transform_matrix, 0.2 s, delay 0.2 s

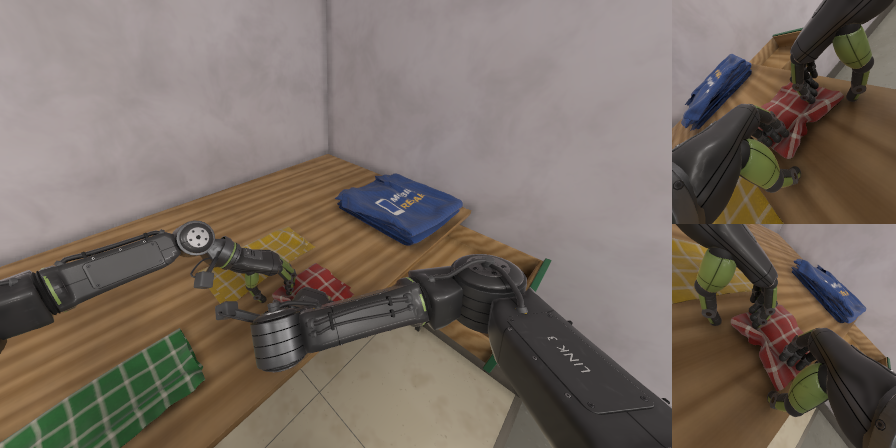R 429 65 800, 16 4 -99, 94 -30 14, 46, tips 15 16 124, 21 78 125, 4 78 125, -13 78 122, -28 80 109. L 507 146 801, -3 -15 -99, -33 93 -13, 46, tips 15 -16 124, 21 -77 125, 4 -77 125, -13 -78 122, -27 -80 109. Base. Head 0 36. Camera 110 2 1294, 81 0 -59, 0 -100 0
right matrix: 0.295 0.941 0.164 0.429 0.952 -0.305 0.037 0.065 0.085 0.145 -0.986 0.800; gripper: 0.046; thumb: 0.015 0.016 0.124; index: 0.021 0.078 0.125; middle: 0.004 0.078 0.125; ring: -0.013 0.078 0.122; little: -0.028 0.080 0.109
left matrix: -0.944 -0.328 -0.032 0.507 -0.320 0.935 -0.153 0.146 0.080 -0.134 -0.988 0.801; gripper: 0.046; thumb: 0.015 -0.016 0.124; index: 0.021 -0.077 0.125; middle: 0.004 -0.077 0.125; ring: -0.013 -0.078 0.122; little: -0.027 -0.080 0.109
base: 0.000 0.000 0.000
head: 0.000 0.628

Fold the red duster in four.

right matrix: 0.295 0.941 0.163 0.429 0.952 -0.305 0.037 0.066 0.084 0.145 -0.986 0.793; gripper: 0.047
left matrix: -0.944 -0.328 -0.032 0.506 -0.320 0.935 -0.153 0.145 0.080 -0.134 -0.988 0.794; index: 0.021 -0.078 0.125
head: 0.000 0.630
